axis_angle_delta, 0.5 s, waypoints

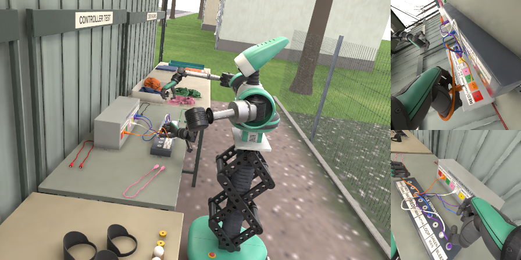R 488 -413 1035, -15 25 -96, 87 49 -1, 16, tips 17 25 107, 17 68 108, 6 44 75, -10 41 66, -21 39 60. L 495 -31 941, 97 8 -24, -10 99 -7, 1, tips 18 -35 106, 19 -58 108, 7 -45 63, -10 -42 56, -22 -41 51. Base. Camera 322 1640 1646, -2 -93 -36, -99 -3 13

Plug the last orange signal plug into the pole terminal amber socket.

right position: 0.0 0.0 0.0; rotation: 0.31 0.07 -0.95 0.9; gripper: 1.5; thumb: -0.1 0.0 0.0; index: 0.0 0.1 0.0; middle: 0.0 0.0 0.1; ring: 0.0 0.0 0.0; little: 0.0 0.0 -0.1
left position: 0.2 0.2 -3.8; rotation: 0.17 0.94 -0.29 2.4; gripper: 0.0; thumb: 0.3 -2.4 -1.6; index: 0.5 2.4 -1.7; middle: 0.0 0.0 0.0; ring: -0.1 0.0 0.0; little: 0.0 0.0 0.0
base: 0.0 0.0 0.0
